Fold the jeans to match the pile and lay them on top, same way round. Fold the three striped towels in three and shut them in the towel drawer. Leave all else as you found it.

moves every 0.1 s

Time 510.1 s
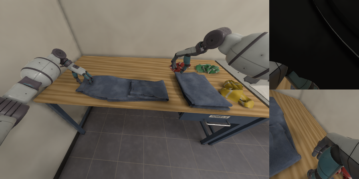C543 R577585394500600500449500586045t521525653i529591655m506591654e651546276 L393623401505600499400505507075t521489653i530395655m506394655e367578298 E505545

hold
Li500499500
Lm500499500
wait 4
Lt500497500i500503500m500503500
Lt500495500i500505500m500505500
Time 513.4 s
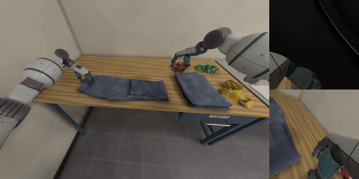C543 R577585394500600500449500586045t521525653i529591655m506591654e651546276 L398623401505600500400505507037t521475654i530417654m506418654e367580298 E505545

L503505500
L503505500t500493500
L503505499t500494500m500499501
Lt500493500
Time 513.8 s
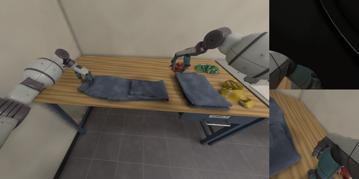C543 R577585394500600500449500586045t521525653i529591655m506591654e651546276 L399623401505600500400505507032t521470654i530416654m506418654e368580298 E505545

Lt500492499
Lt500492499
Lt500492499
hold
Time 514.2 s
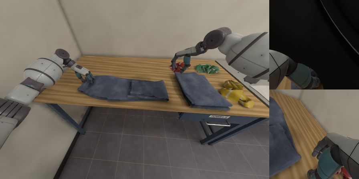C543 R577585394500600500449500586045t521525653i529591655m506591654e651546276 L399623401505600500400505507028t521465654i530416654m506418654e367580298 E505545

Lt500493499
hold
Lt501495499i500501500m500501500
Lt502484496i500508499m500505499
Lt503474491i499514496m500508497
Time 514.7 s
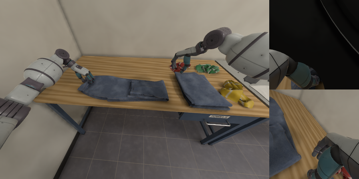C543 R577585394500600500449500586045t521525653i529591655m506591654e651546276 L399623401505600500400505507023t521461653i530418654m506419654e368580298 E505545

L501504500t503471489i499517495m500509497
L500502500t502479492m501508498
L501498500i500513496
L502493500500500501500
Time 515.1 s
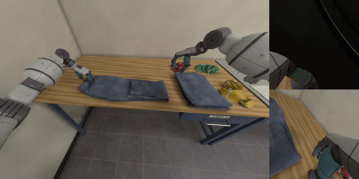C543 R577585393500600500449500586045t521525653i529591655m506591654e651546276 L400623400506600499400506507007t523449650i529422653m506422653e368580298 E505545

L503490499i500514496m500508498
L504488499500501500500t501483493i500515496m500508497
L504488499t501483493m500508497
L505488499499500498500t501482493i500515495m500508497
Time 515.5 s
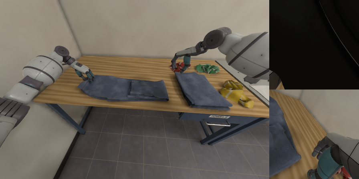C543 R577585393500600500449500586045t521525653i529591655m506591654e651546276 L401618400505600499400505508005t523449650i530423654m506423653e367579298 E505545

L505488499
L506489499500500499500t501481492i500515495m500508497
L506489499500500499500
L506489499500500498500m501508497
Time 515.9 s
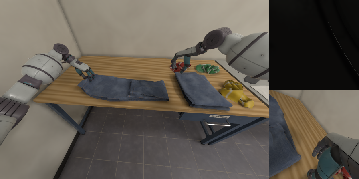C543 R577585393500600500449500586045t521525653i529591655m506591654e651546276 L404613399508600499401508508005t523448650i530423654m505424653e367578298 E505545

L507488500i499516495
L508489500500500499500
L508489499500500498500
L508490499m500508497
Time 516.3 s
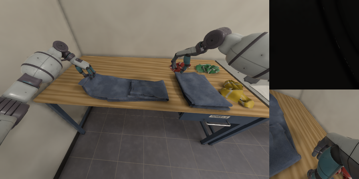C543 R577585393500600500449500586045t521525653i529591655m506591654e651546276 L407608399510599499401510508005t523449650i530423654m506424654e367578299 E505545

L508490499500500498500
L509490500t501480492
L510490499499500499500i500516494
L511491499499500499500m501508497
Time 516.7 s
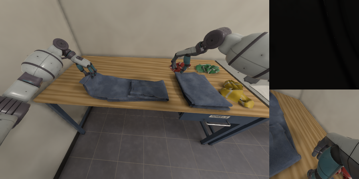C543 R577585393500600500449500586045t521525653i529591655m506591654e651546276 L411605399512599499401512508004t523448650i530423654m506425654e368578299 E505545

L510492500500500498500i500517494
L508494500
L505496500m500509496
L503498500
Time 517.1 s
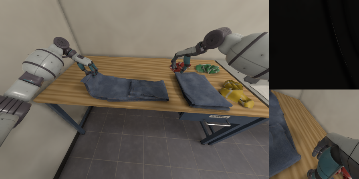C543 R577585393500600500449500586045t521525653i529591655m506591654e651546276 L414602399513599499401513508004t524448651i530423654m506425654e369578300 E505545

hold
hold
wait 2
R503500499499502500500 L502494499
R506500499499503500500 L506487499500500499500
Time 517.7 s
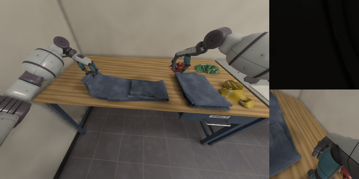C543 R578585393500600499450500587045t521525653i529591655m506591654e651546276 L415600399513599499401514508004t524448651i530423654m506425654e369578300 E505545

R511499498499504499500 L510479499e499493503
R514498497499505499500 L513476498500500499500e500492504
R515498497498506499500 L515474498500500499500e502493505
R514498498498506499500 L516474498500500498500e503494506
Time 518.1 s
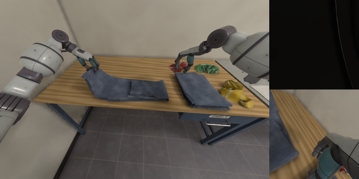C543 R583584392501600497457503590045t521525653i529591655m506591654e653545274 L421590398515599499401515508004t524448651i530423654m506425654e369575302 E505545

R514499498498506499500 L517476498499500498500
R514499498498506499500 L517477499500500498500
R514498497499506499500e504494494 L518477498
R514498497499506499500 L519478498500500500500
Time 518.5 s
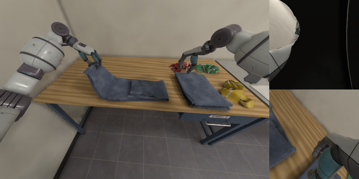C543 R589584391502600495465505594045t521525653i529591655m506591654e654544272 L428581397517599499402517508004t524448651i530423654m506425654e371573304 E505545

R514498497499507500500 L521479498500500502500
R514499498498507500500 L523480498500500503500
R514499498498507499500 L524480498500500504500
R513498498498507499500 L524480498500500503500
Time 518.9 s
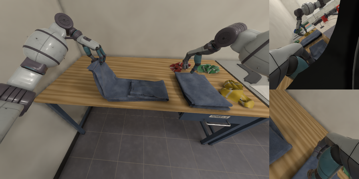C543 R595583390502600493474508596045t521525653i529591655m506591654e655542270 L437573397513599499401513507004t524448651i530423654m506425654e374570308 E505545

R512498497498507499500 L524481497500500503500
R513498498499507500500 L525483497500500504500
R513499498499507500500 L526484497501500504500
R513500498498506499500 L527485498501500503500
